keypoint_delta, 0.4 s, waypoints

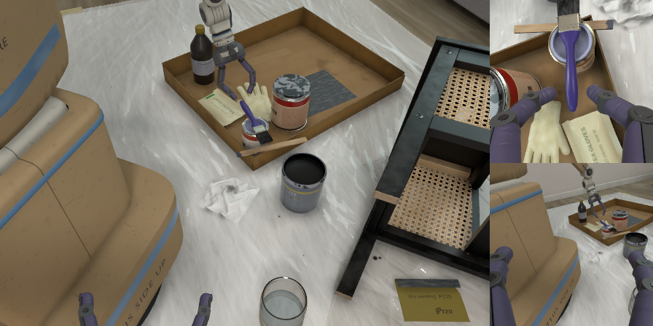R -121 504 208, -11 20 97, 98 18 7, 126, tips 0 -74 146, 0 74 147. L -8 764 954, 31 88 -36, -91 17 -37, 33, tips 0 25 146, 0 -24 146. Camera 942, 0 75 66, 100 0 0

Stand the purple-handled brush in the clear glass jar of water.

R500500500500500500500500500 L518552480497500499505499503t500500500i500500500
